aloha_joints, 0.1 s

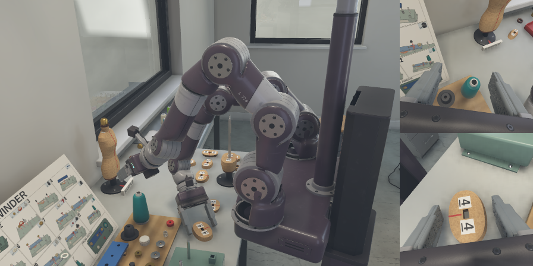R joints -28 42 46 69 -129 -62 -157, 276 99 23, -63 44 -64, 58 81 -1, 77. L joints 10 -11 42 121 134 27 23, 461 183 225, 74 -21 -64, -29 -96 -3, 73. Torso joints 695. Base. Camera -178 877 756, 46 -79 -41, -87 -49 -3
[0.168, -0.194, 0.738, 2.112, 2.343, 0.475, 0.407, 0.78, -0.489, 0.739, 0.805, 1.208, -2.259, -1.088, -2.738, 0.82, 0.695, 0.000, 0.000, 0.000]

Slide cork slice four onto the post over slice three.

[0.168, -0.193, 0.737, 2.112, 2.342, 0.475, 0.408, 0.78, -0.490, 0.740, 0.809, 1.209, -2.254, -1.083, -2.743, 0.82, 0.695, 0.000, 0.000, 0.000]
